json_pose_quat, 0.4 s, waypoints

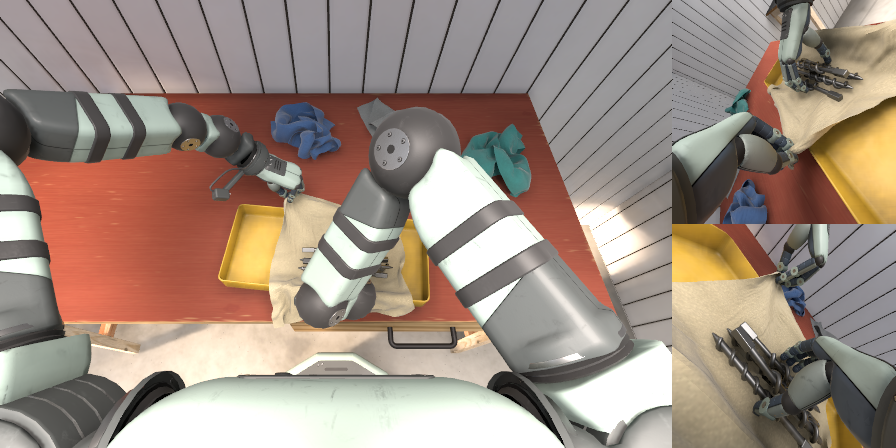R 374 -7 874, 16 1 -99, 99 2 16, 64, tips 13 0 105, 17 77 106, 3 77 105, -11 76 102. L 497 102 924, 8 -1 -100, 8 100 0, 0, tips 11 -34 104, 19 -40 105, 3 -42 106, -11 -38 102. Base. Head 0 62. Camera 119 2 1514, 47 0 -88, 0 -100 0
{"right": {"position": [0.374, -0.007, 0.874], "rotation": [0.052, 0.698, 0.712, 0.059], "gripper": 0.064, "thumb": [0.013, 0.000, 0.105], "index": [0.017, 0.077, 0.106], "middle": [0.003, 0.077, 0.105], "ring": [-0.011, 0.076, 0.102]}, "left": {"position": [0.497, 0.102, 0.924], "rotation": [0.038, 0.038, 0.999, -0.002], "gripper": 0.000, "thumb": [0.011, -0.034, 0.104], "index": [0.019, -0.040, 0.105], "middle": [0.003, -0.042, 0.106], "ring": [-0.011, -0.038, 0.102]}, "base": [0.000, 0.000, 0.000], "head": [0.001, 1.082]}

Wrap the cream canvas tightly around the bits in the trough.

{"right": {"position": [0.375, -0.008, 0.873], "rotation": [0.052, 0.698, 0.712, 0.058], "gripper": 0.066, "thumb": [0.013, -0.001, 0.105], "index": [0.017, 0.078, 0.106], "middle": [0.003, 0.078, 0.105], "ring": [-0.011, 0.077, 0.102]}, "left": {"position": [0.497, 0.103, 0.924], "rotation": [0.038, 0.038, 0.999, -0.001], "gripper": 0.001, "thumb": [0.019, -0.073, 0.079], "index": [0.013, -0.016, 0.090], "middle": [0.004, -0.028, 0.097]}, "head": [0.004, 1.080]}
